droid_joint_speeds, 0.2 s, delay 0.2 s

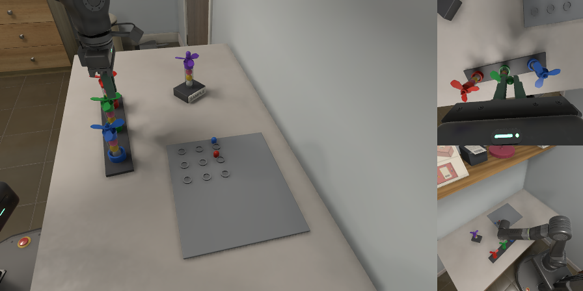R joints -52 29 90 0 62 39, 395 319 161, 0 -1 -100, 23 -97 1, 15. Torso joints 400. Base. Camera 670 -244 573, 1 69 -72, 100 4 5

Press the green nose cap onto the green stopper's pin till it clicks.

[-0.07, 0.01, 0.06, 0.00, -0.07, 0.07, 1.00, 0.000, 0.000, 0.000, 0.00]
